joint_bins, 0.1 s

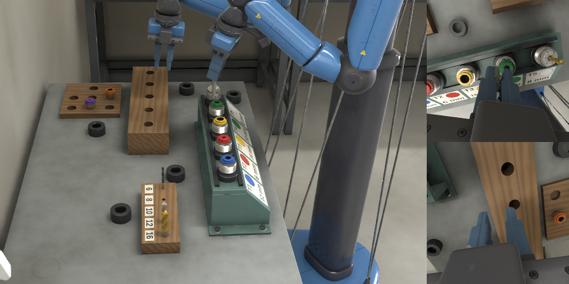R joints 10 -10 125 0 -109 -71, 378 -268 197, 10 -2 -99, 87 -48 10, 22. L joints -46 0 126 1 -111 -3, 340 -53 258, 18 -19 -97, -75 -66 -1, 9. Torso joints 837. Base. Camera 1051 1127 947, -44 -72 -54, -87 50 4

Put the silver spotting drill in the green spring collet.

128 128 128 128 128 128 59 127 126 126 130 133 124 0 128 128 128 128
